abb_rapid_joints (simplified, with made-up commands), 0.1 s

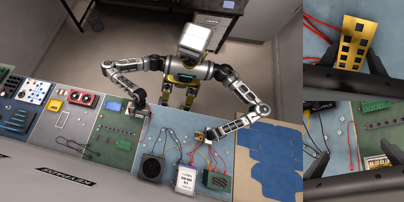R joints 115 64 -96 125 86 -85 61, 429 -240 1064, 44 0 -90, 0 -100 0, 110. L joints 87 51 -98 106 85 -80 -37, 428 216 873, 0 0 -100, -100 5 0, 57. Torso joints 393. Base. Camera 597 -85 1935, -33 -12 -94, -21 98 -5
T_ROB_R: MoveAbsJ [115.1,64.0,-95.7,124.9,85.9,-84.8,61.3], v10, fine, tool0;
T_ROB_R: g_MoveTo 110.0;
T_ROB_L: MoveAbsJ [86.7,50.8,-98.2,106.1,85.0,-80.2,-37.2], v10, fine, tool0;
T_ROB_L: g_MoveTo 57.1;
Set_torso [392.7];
Set_base [0.0,0.0,0.0];

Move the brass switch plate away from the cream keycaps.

T_ROB_R: MoveAbsJ [115.0,64.0,-95.7,124.8,85.9,-84.8,61.4], v10, fine, tool0;
T_ROB_L: MoveAbsJ [86.2,50.7,-98.3,106.0,84.6,-79.8,-37.2], v40, fine, tool0;
T_ROB_L: g_MoveTo 52.3;
Set_base [0.1,0.0,0.0];
